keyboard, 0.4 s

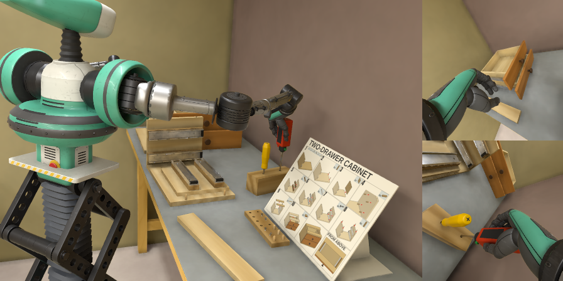R 297 430 1487, 36 91 20, -49 0 87, 35, tips 17 20 124, 20 71 125, 4 70 125, -12 70 122, -28 65 110. L -280 368 1794, 27 95 15, -45 26 -85, 12, tips 16 -33 125, 24 -61 125, 7 -60 125, -10 -40 66, -21 -39 60. Base. Camera 646, 2 30 95, 100 -5 0

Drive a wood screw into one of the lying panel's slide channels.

R> a79 r11 w3 q12 x15 thumb -1 0 0 little -1 -1 -1
